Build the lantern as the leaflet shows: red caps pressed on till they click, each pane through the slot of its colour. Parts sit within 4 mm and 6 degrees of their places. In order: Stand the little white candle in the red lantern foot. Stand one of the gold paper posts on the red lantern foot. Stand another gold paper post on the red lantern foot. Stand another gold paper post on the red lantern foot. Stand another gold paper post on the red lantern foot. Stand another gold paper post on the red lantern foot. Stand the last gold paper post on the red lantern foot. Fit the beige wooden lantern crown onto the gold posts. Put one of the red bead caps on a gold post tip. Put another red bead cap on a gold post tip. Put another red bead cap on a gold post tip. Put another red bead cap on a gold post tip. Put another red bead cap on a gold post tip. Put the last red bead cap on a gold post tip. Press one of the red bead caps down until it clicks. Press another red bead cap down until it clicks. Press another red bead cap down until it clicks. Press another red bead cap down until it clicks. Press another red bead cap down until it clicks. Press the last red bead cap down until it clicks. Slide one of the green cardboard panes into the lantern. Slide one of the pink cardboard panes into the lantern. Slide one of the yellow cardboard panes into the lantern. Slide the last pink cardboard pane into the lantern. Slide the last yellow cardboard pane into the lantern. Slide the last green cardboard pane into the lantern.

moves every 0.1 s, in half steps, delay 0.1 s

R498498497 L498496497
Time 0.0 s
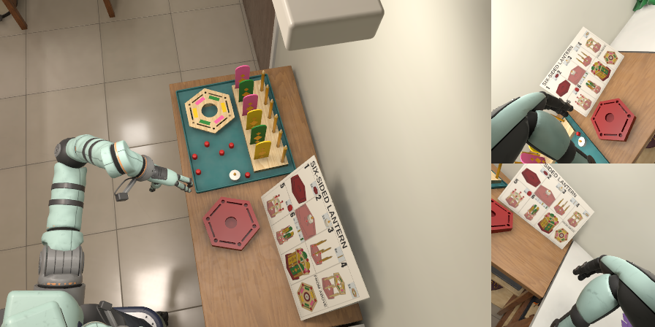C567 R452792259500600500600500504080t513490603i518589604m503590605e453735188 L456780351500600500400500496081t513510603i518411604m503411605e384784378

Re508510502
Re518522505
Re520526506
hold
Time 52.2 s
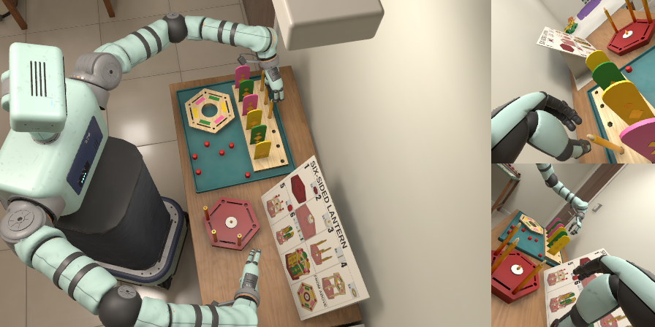C567 R510810303505595532528468590080t513490603i518589604m503590605e440743271 L529817448500600500447501585023t512479605i520443606m505443605e448779486

hold
hold
hold
L497508499
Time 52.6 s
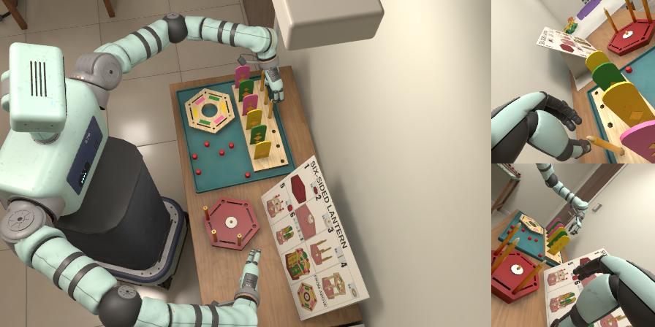C567 R510810303505595532528468590080t513490603i518589604m503590605e440743271 L529817448501600500447501585023t512479605i520443606m505443605e448779486

L497524499
L497536499
L497542499t500495500i500505500m500503500
L497538499t500493500i500507500m500505500
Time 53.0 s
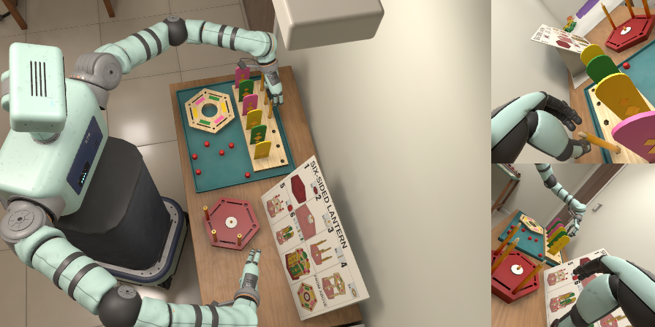C567 R510810303505595532528468590080t513490603i518589604m503590605e440743271 L529823448500600500447501585023t512478605i520443606m505443605e448782486

L497528499t500493500i500507500m500505500
L497514499t500493499i500507499m500505500
Lt500494499i500507499m500505500
Lt500494500i500507500m500505500
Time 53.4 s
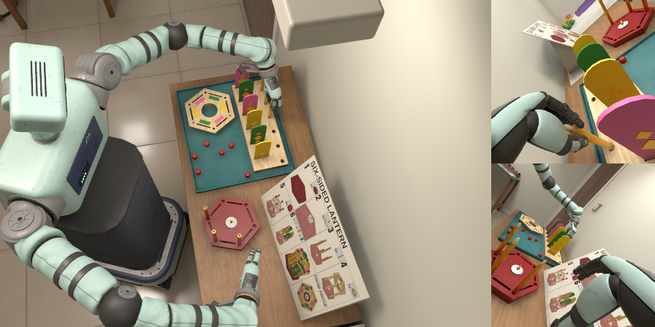C567 R510810303505595532528468590080t513490603i518589604m503590605e440743271 L529829448500600500447501585008t512471605i520451606m505449605e448786484

Lt501500500i500501500m500505500
Lt501498499i500502499m500501499
Li499502498
Li500500499
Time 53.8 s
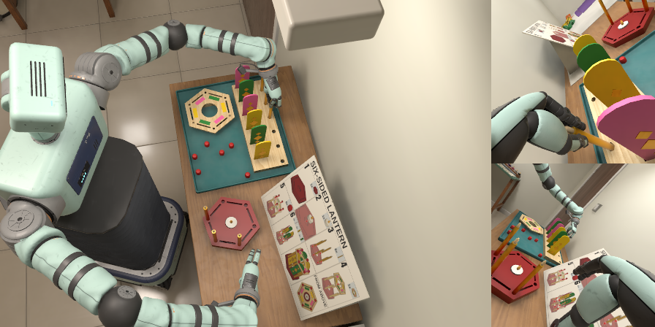C567 R510810303505595532528468590080t513490603i518589604m503590605e440743271 L529829448501600500447501585006t512472605i520455606m505452606e448785484

Li500499499
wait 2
Lt501498500
Lt500500501i500499500
Lt500501500m500499500
Lt500501500i500497501m500498500
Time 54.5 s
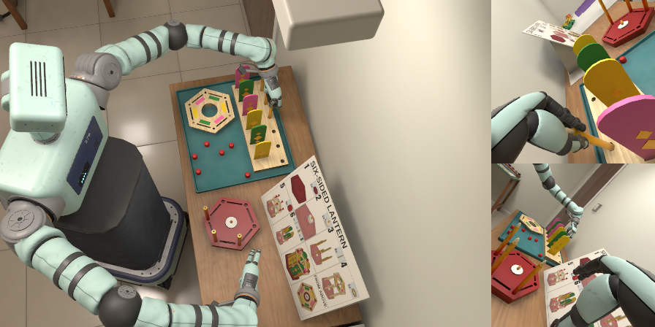C567 R510810303505595532528468590080t513490603i518589604m503590605e440743271 L529829448500600500447501585007t512473606i519456606m505451605e448785484

Lt500502499i500496501m500497500
Lt500503499i500494501m500496500
Lt501507499i499488500m500491500
Lt501505500i500488500m500493500
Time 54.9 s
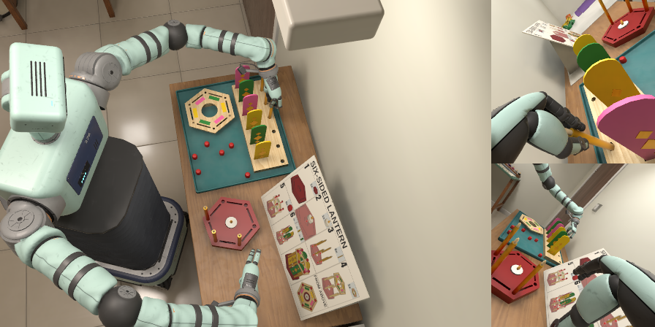C567 R510810303505595532528468590080t513490603i518589604m503590605e440743271 L529829448500600500447501585012t512475605i519454607m505448605e448785484

Lt501502500i500492498m500497500
Li501495499
Li501498499
hold
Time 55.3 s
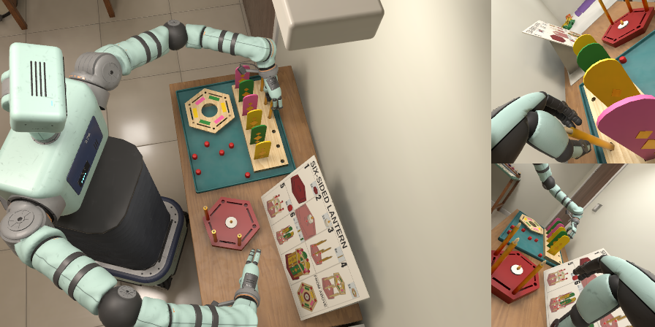C567 R510810303505595532528468590080t513490603i518589604m503590605e440743271 L529829448500600500447501585023t512479605i519443606m505443605e448785484

L497490499
L497478499
L497464499
L496452498
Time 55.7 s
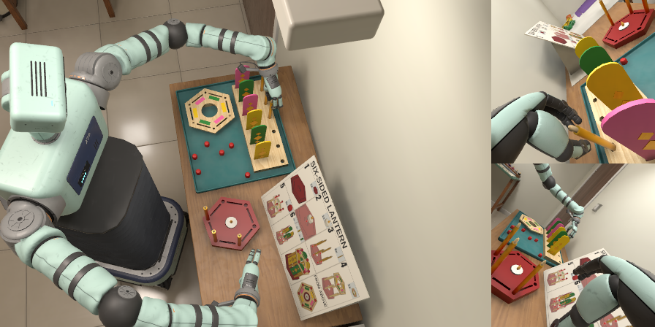C567 R510810303505595532528468590080t513490603i518589604m503590605e440743271 L529826448501600500447501585023t513479605i520443605m505443605e448785485

L496452498
L497460499
L497474499
hold
